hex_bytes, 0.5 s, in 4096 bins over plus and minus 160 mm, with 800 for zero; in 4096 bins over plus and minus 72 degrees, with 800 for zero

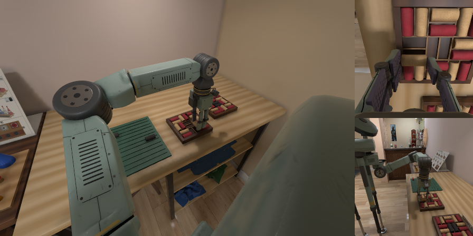R 90 407 453, 0 100 -1, -49 0 87, 43. Base. Camera 474, 0 65 76, 100 0 0

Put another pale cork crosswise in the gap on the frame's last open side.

7F68088E07F47F97FFADB800800800
